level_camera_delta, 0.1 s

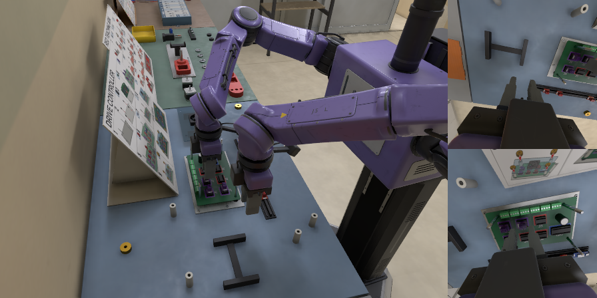R -25 632 667, 0 100 0, -22 0 98, 26. L 74 565 492, 0 100 0, -23 0 97, 27. Base. Camera 696, 2 64 77, 100 -3 0

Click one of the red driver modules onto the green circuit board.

R552478502500500500501 L500499500500500500500 B500500500
